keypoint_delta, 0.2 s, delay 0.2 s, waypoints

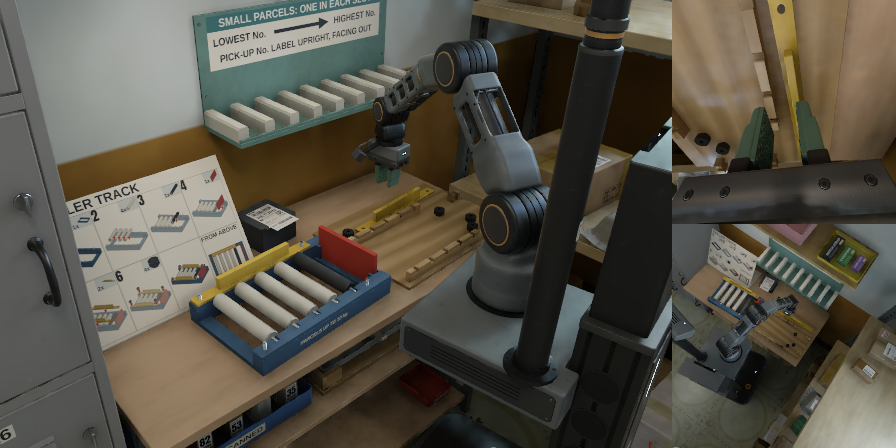R 137 716 1440, 0 100 0, -74 0 68, 26. Base. Camera 852, 0 51 86, 100 -1 0

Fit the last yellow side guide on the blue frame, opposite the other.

R529508527498499498500499501 B500500500
